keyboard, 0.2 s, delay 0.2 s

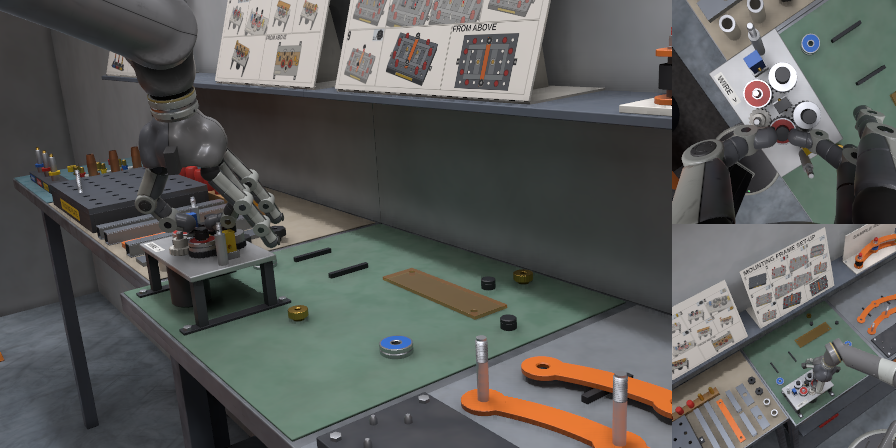R -210 269 993, 1 96 29, 100 0 -6, 12, tips 0 -20 158, 30 99 175, 0 15 160, -30 99 175. Base. Camera 388, -2 27 96, 100 9 0

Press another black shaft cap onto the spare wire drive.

> f1 x12 middle 0 0 1
